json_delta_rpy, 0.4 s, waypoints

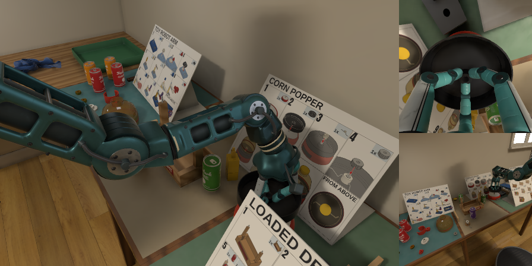R 628 -40 905, -1 0 -100, -73 68 0, 16, tips 0 -15 152, 13 8 151, -16 9 152. Base. Camera 275 -392 1455, 34 72 -60, 90 -44 -1

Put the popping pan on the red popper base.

{"arm": {"position": {"x": 0.0, "y": 0.2, "z": -29.4}, "rotation": {"roll": 0.0, "pitch": -0.3, "yaw": 0.1}, "grip": 0.01, "thumb": {"thumb_x": 0.0, "thumb_y": 23.6, "thumb_z": -13.9}, "index": {"index_x": -29.0, "index_y": -11.0, "index_z": -19.0}, "middle": {"middle_x": 32.0, "middle_y": -16.0, "middle_z": -23.0}}}
